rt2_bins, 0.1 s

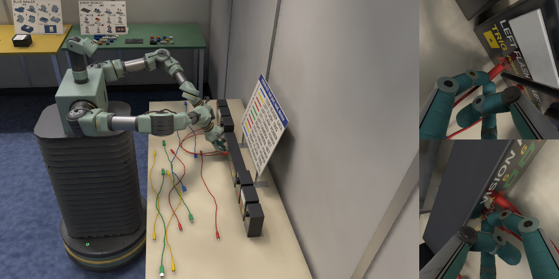R 688 -142 59, 55 -1 -84, -84 0 -55, 11, tips 0 28 102, 6 3 144, -6 1 143. L 663 79 51, 54 0 -84, 84 1 54, 14, tips 0 -28 101, 8 -4 145, -7 -4 144. Base. Camera 402 -1465 1127, 13 79 -60, 99 -13 4

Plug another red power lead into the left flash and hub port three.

0 128 128 128 128 128 128 254 128 128 128 128 128 128 128 128 128 129 128 128 128 128 128 255 128 128 128 128 128 128 128 128 128 128 128 128
